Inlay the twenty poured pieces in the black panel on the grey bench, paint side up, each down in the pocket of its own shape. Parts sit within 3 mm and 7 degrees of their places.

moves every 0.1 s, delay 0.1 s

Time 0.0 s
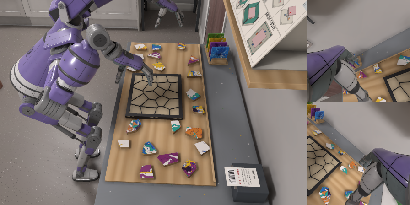C544 R480669458500600500599500512096t515488623i521606624m504606625r487607622e411675432 L516671561500600500401500488096t515512623i521394624m504394625r487393622e462648623

hold
R500497500 L500496500e504506497
R499490500e504494500 L499489500e510515492
R499482500e507489501 L499482500e512517487
R500478500500500499500e507485501 L500479500e511514483
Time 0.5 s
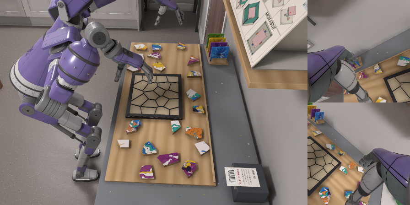C544 R480666458500600500599500512096t515488623i521606624m504606625r487607622e412674432 L516667561500600500401500488096t515512623i521394624m504394625r487393622e464651622

R500481500e504484501 L501481500e509512482
R501487500500500500500e500486500 L501489500e507513483
R501496500500500501500e497491499 L501498500e504510491
R501501500
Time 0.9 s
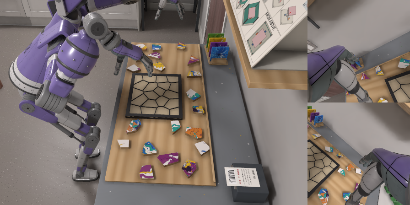C544 R480659458500600500599500512096t515488623i521606624m504606625r487607622e413667432 L516661561500600500401500488096t515512623i521394624m504394625r487393622e468657614

Re499500499
hold
Re501500500
hold
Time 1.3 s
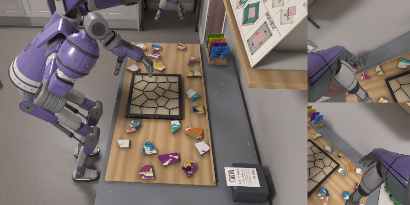C544 R480660458500600500599500512096t515488623i521606624m504606625r487607622e413667432 L516661561500600500401500488096t515512623i521394624m504394625r487393622e468657614

hold
B500499500
B500496501
B500490503
B500484504
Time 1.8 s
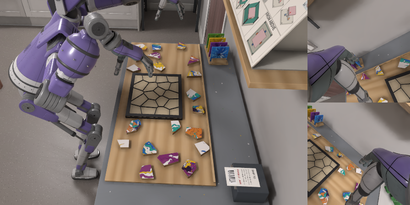C544 R481660458500600500599500512096t515488623i521606624m504606625r487607622e413667431 L516661561500600500401500488096t515512623i521394624m504394625r487393622e468657613

B499478505
B499474506
B499470507
B500467508
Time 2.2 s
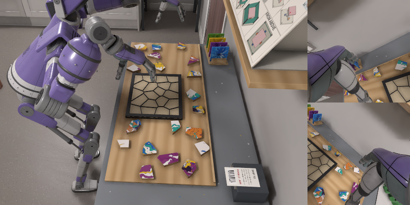C544 R483660451500600500599500513096t515488623i521606624m504606625r487607622e416667424 L517661555500600500401500487096t515512623i521394624m504394625r487393622e468657606

B500465509
B499464509
B499463509
B499462509
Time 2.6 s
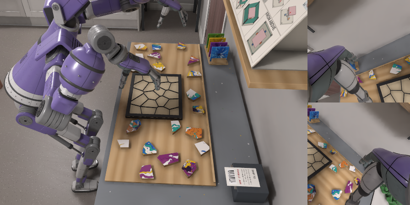C544 R488660438500600500599500516096t515488623i521606624m504606625r487607622e422667407 L519661542500600500401500484096t515512623i521394624m504394625r487393622e468657591

B500463509
B500466508
B499469507
B499474506
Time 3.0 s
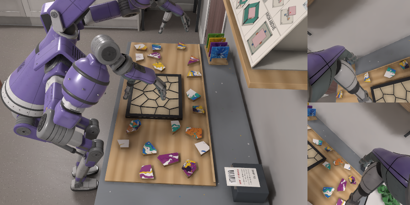C544 R492660426500600500598500518096t515488623i521606624m504606625r487607622e426667396 L521661532500600500402500482096t515512623i521394624m504394625r487393622e469657581

B499477506
B500483504
B500487503
B500493502
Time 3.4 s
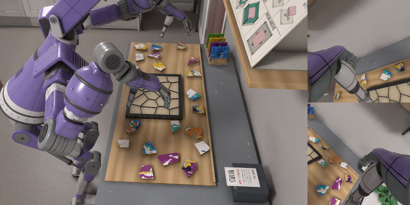C544 R495660418500600500598500520096t515488623i521606624m504606625r487607622e429667387 L522661524500600500402500480096t515512623i521394624m504394625r487393622e469657573

hold
hold
hold
hold
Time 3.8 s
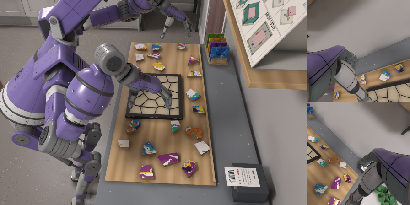C544 R495660417500600500598500520096t515488623i521606624m504606625r487607622e430667385 L522661523500600500402500480096t515512623i521394624m504394625r487393622e469657571

hold
hold
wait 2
Li499500500m500507500r500502500
Li497500500m500533494r500520501
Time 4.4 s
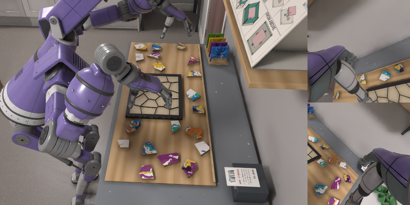C544 R495660417500600500598500520096t515488623i521606624m504606625r487607622e430667385 L522661523500600500402500480096t515512623i521394624m504395625r487394622e469657572

Li495500500m501556473r501552487
Li495500500m502552457r502563457
Lm502529460r502543447
Lr502515460
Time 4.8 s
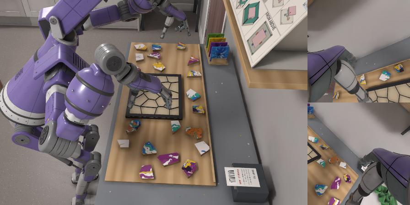C544 R495660417500600500598500520096t515488623i521606624m504606625r487607622e430667385 L522661523500600500402500480072t515512623i515395624m506455586r489459584e469657572

Lm501502491r501502486
Lm500500494r500500494
Lm500500496
Lr500499497
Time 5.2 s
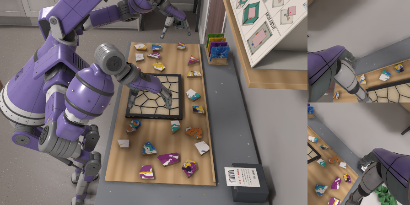C544 R495660417500600500598500520096t515488623i521606624m504606625r487607622e430667385 L522661523500600500402500480072t515512623i515395624m506456575r490460568e469657572

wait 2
Rm500497500
Ri498500500m500480498r500487501
Ri496500500m501453483r500460494
Ri495500500m502444459r502439468
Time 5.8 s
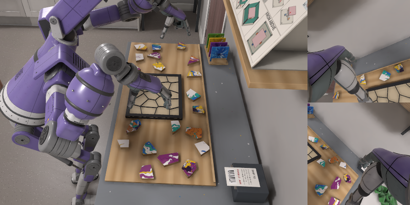C544 R495660417500600500598500520096t515488623i520606624m504594625r487599622e430667385 L522661523500600500402500480072t515512623i515395624m506457574r490460566e469657572

Rm502460454r503448451
Ri498500500m501484467r503475452
Rm501497486
Rr500501490
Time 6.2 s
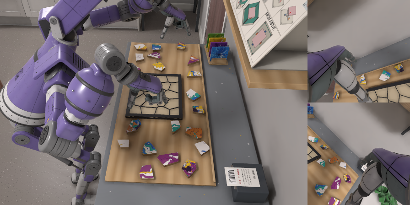C544 R495660417500600500598500520071t515488623i516604624m506544577r490540571e430667385 L522661523500600500402500480072t515512623i515395624m506457574r490460566e469657572

hold
Rm500500499r500500499
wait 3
R500501500500501500500
R500502499501502501500
R501504499501502501500
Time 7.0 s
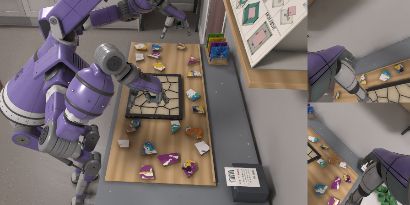C544 R495660417500600500598500519072t515488623i516605624m506544574r490540566e430667385 L522661523500600500402500480072t515512623i515395624m506457574r490460566e469657572

R501505499501502501500
R501506499501503501500
R501506499502504502500
R502508499502505502500
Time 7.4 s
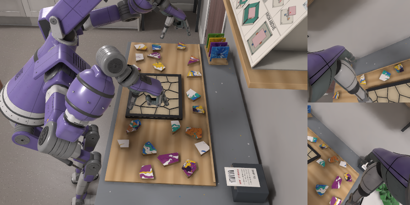C544 R496662417498600502599502516072t515488623i516605624m506544574r490540566e429668385 L522661523500600500402500480072t515512623i515395624m506457574r490460566e469657572

R502509498502505502500
R502510498502506502500
R503511499503506503500
R503512500503506503500
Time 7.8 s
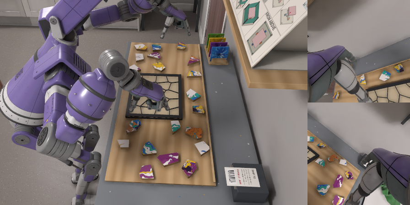C544 R496666416495600505600505508072t515488623i516605624m506544574r490540566e428669385 L522661523500600500402500480072t515512623i515395624m506457574r490460566e469657572

R503514501504507503500
R504515502504507503500
R504516503504507503500
R505516504503507503500
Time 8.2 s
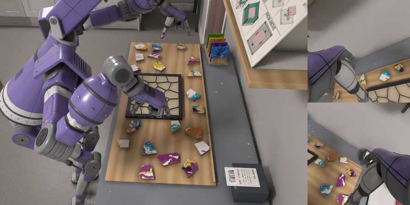C544 R497671417491599511600509499072t515488623i516605624m506544574r490540566e427670385 L522661523500600500402500480072t515512623i515395624m506457574r490460566e469657572

R506517505504507504500
R506518507504507504500
R506518508504507504500
R507518511504506503500
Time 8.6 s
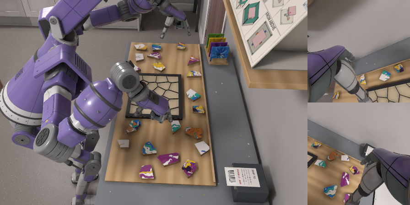C544 R500679420487597518598515489072t515488623i516605624m506544574r490540566e427670385 L522661523500600500402500480072t515512623i515395624m506457574r490460566e469657572

R508518513504506503500
R508518515504506504500
R508518516503505504500
R508517519502505503500
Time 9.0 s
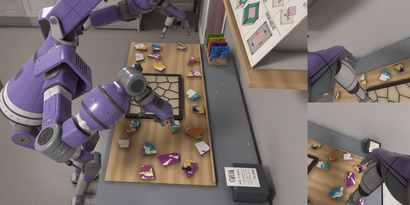C544 R503686425484596524596521482072t515488623i516605624m506544574r490540566e428670385 L522661523500600500402500480072t515512623i515395624m506457574r490460566e469657571

R509516521502505503500
R509515522502504503500e513497503
R508514522501504502500e514495504
R508513523500504502500e515493505
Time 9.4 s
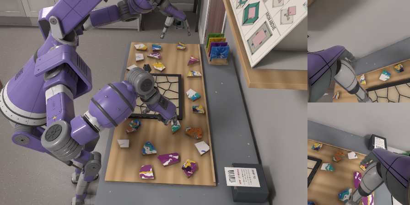C544 R506694435481594529593527476072t515488623i516605624m506544574r490540566e435668387 L522661523500600500402500480072t515512623i515395624m506457574r490460566e469657571

R508510524500503501500
R507511525499503502500
R506509523498503501500
R505508523498503500500
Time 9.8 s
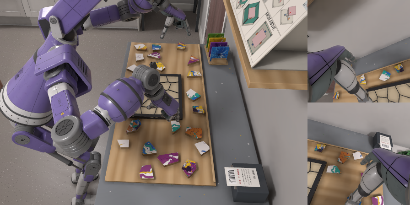C544 R509698445480594528591529471072t515488623i516605624m506544574r490540566e443665390 L522661523500600500402500480072t515512623i515395624m506457574r490460566e469657572

R505507522497502500500
R505506520497502500500
R504505518496503499500
R503504516496503498500e511478510
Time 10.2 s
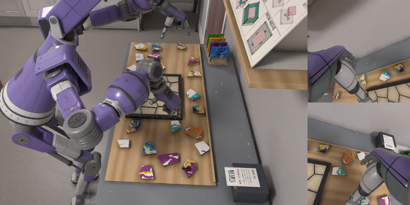C544 R511701453480595525590528467072t515488623i516605624m506544574r490540566e449663392 L522661523500600500402500480072t515512623i515395624m506457574r490460566e469657572

R503504514495503498500
R503502511495504497500
R503503510495504498500
R503503507495503498500
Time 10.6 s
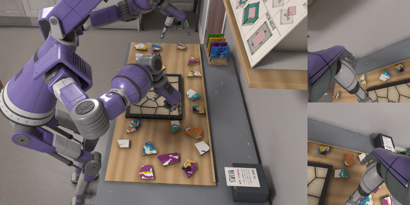C544 R513703459485597519589522460072t515488623i516605624m506544574r490540566e455655398 L522661523500600500402500480072t515512623i515395624m506457574r490460566e469657571

R502502505494503497500
R501501503494504497500e504473511
R502501502495504497500
R503499500495504496500
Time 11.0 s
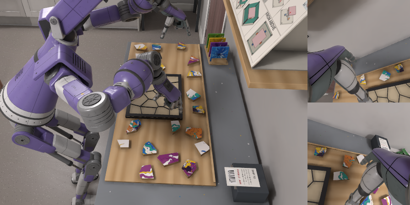C544 R514703461490599512588514454072t515488623i516605624m506544574r490540566e458646402 L522661523500600500402500480072t515512623i515395624m506457574r490460566e469657571

R502502498496503497500
R502500497496503497500
R501500497496503497500
R501499497496503497500e521584497
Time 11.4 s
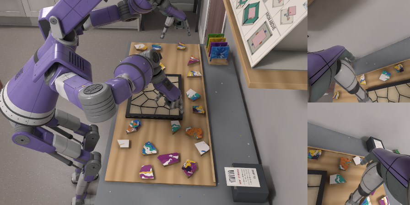C544 R515704460494600507586508450072t515488623i516605624m506544574r490540566e459646403 L522661523500600500402500480072t515512623i515395624m506457574r490460566e469657572

R501499497497503498500e516559495
R501495489497506498500
R502493488498505497500e499508497
R500503495498502499500e499497500
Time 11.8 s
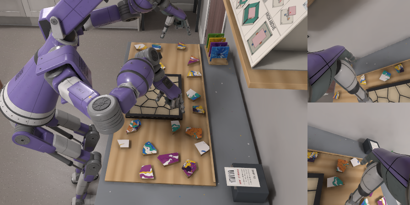C544 R516703459498600502584503446072t515488623i516606624m506544574r490540566e463659403 L522660523500600500402500480072t515512623i515395624m506457574r490460566e469657571

R501499498499501499500
R500500499499501499500
hold
hold
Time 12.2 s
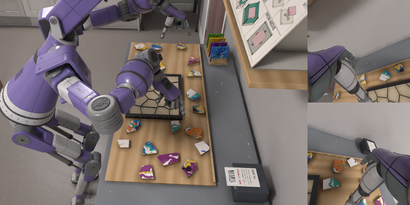C544 R516703457500600500583500444072t515488623i516606624m506544574r490540566e463658403 L522661523500600500402500480072t515512623i515395624m506457574r490460566e469657572

hold
hold
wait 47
R502501500500497500500t500501500i500499500 L497504506500499500500t500499500i500505501e498500509
R504503500500494500500t500506502i500494502 L494510515t500494502i500510502e495500522
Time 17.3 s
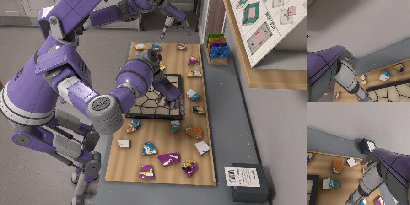C544 R516703457500600500584500445071t515488623i516605624m506544574r490540566e463658403 L522662524500600500402500479071t515512623i515396624m506457574r490460566e469657573

R506506500500489500500t500511501i500489501 L489518528500497500500t500489501i500510501e489503540
R509509500500483500500t500515501i500485501 L484527540500496500500t500492501i500507501e482503553
R512511499500476500500t500504501i500496501 L480533548500495500500i500503500e473502561
R514514499500472500500t500499500i500501500 L478535552500494500500t500501500e465496561
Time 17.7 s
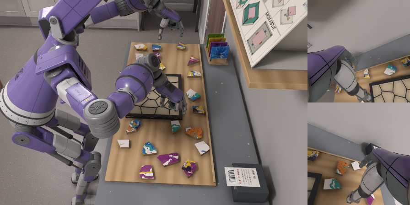C544 R519706458500600500592500462052t515501625i516591626m506544574r490540566e461660401 L517670536501600500403501475056t515502625i515406625m506457574r490460566e465658586

R515515499500470500500t500502500i500497500 L477536554500494501500t500496501i500506501m500500499r500500499e458494559
R515514499500470499500t500502499i500499499 L478535553499494501500t500498500i499500500m499500500r500500501e458503551
R516515499501471499500i500498499 L478536552499494501500t500498500i500502500m500500499r500501500e459514544
R516515499501470500500t500502500i500498500 L478536552500495501500t500495500i500505500m500500498r500500499
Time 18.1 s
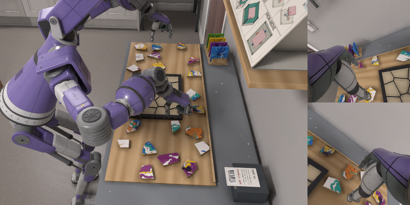C544 R526713457500600500600500509052t515501624i516592625m506544574r490540566e455665396 L506687561501600500406501466053t515500625i515408626m506457574r490460566e444660615

R515516499500470500500 L478536553500495501500t500490501i501511501m501500497r500500497
R516514499500470499500t500508501i500493501m500500498r500500499 L478535553500494500500t499500500i500496500m500500501r500499500
R516514499500470499500t499500500i500501500m500499500r500499500 L478536553500494500500r500500501
R516515499500470500500t500502500i500497500r500500499 L478536553501494501500t500506499r500500502
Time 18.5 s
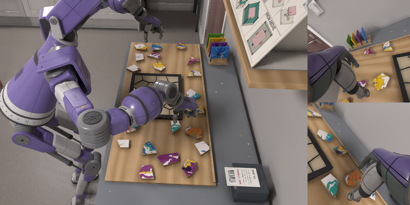C544 R533720457500600500586500551044t515506625i516587626m506544573r490540565e456666396 L496703584501600499409500458050t515497625i515409626m506457573r490460565e423669629

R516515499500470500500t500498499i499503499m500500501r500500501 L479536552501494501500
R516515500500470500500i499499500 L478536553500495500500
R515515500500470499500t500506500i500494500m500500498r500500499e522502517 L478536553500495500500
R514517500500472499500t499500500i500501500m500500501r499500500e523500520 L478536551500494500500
